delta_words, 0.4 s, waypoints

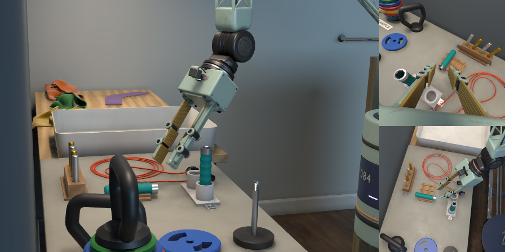R -43 394 1354, -48 77 -42, -67 -1 74, 45. Camera 494, 1 23 97, 100 -2 0

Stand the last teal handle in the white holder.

R left 55 down 12 near 31 tipaway 5 cw 26 tipright 10
